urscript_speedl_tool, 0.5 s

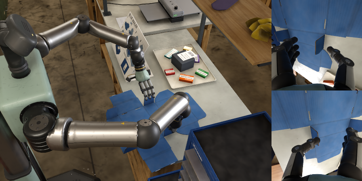R 163 1127 840, -16 93 32, -40 -36 84, 66, tips 0 0 139, 23 84 142, 0 84 142, -23 84 142. L 50 1128 1076, 21 90 -39, -33 44 83, 82, tips 0 40 145, 23 -60 147, 0 -60 146, -23 -60 146. Base. Camera 1225, 0 72 70, 100 1 0

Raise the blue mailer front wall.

speedl(in_tool([0.116, 0.008, 0.088, 1.00, -0.02, 0.01]), a=5) # right
rq_move(125) # right
set_thumb([0.000, 0.002, -0.001]) # right
set_index([0.000, 0.000, 0.000]) # right
set_middle([0.000, 0.000, 0.000]) # right
set_ring([0.000, 0.000, 0.000]) # right
speedl(in_tool([0.212, -0.092, 0.006, -0.42, -0.13, 1.54]), a=5) # left
rq_move(126) # left
set_thumb([0.000, -0.012, -0.001]) # left
set_index([0.000, 0.035, 0.000]) # left
set_middle([0.000, 0.035, 0.000]) # left
set_ring([0.000, 0.035, 0.000]) # left
set_base([0.000, 0.000, 0.000])
